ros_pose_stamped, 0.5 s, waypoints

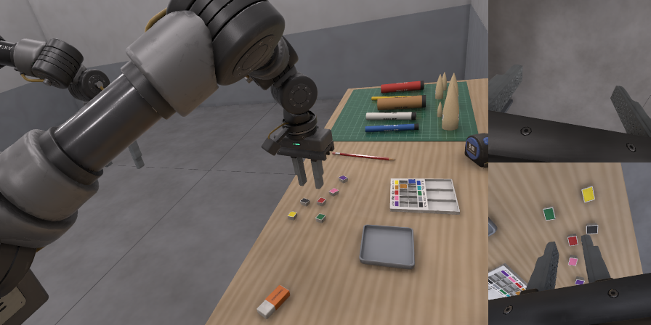R 560 -484 85, 6 -1 -100, 19 98 0, 30. L 488 -6 154, 0 0 -100, 0 100 0, 110. Camera -29 -707 474, 75 48 -45, 43 -87 -22
right_pose: {position: {x: 0.5602, y: -0.4839, z: 0.0846}, orientation: {x: 0.098, y: 0.995, z: -0.004, w: 0.031}}
right_gripper: {position: 0.0297}
left_pose: {position: {x: 0.4884, y: -0.0064, z: 0.1545}, orientation: {x: 0.000, y: 1.000, z: 0.001, w: 0.000}}
left_gripper: {position: 0.1100}

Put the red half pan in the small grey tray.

right_pose: {position: {x: 0.5950, y: -0.4916, z: 0.0500}, orientation: {x: 0.120, y: 0.992, z: -0.004, w: 0.044}}
left_pose: {position: {x: 0.4883, y: -0.0063, z: 0.1544}, orientation: {x: 0.000, y: 1.000, z: 0.000, w: 0.000}}
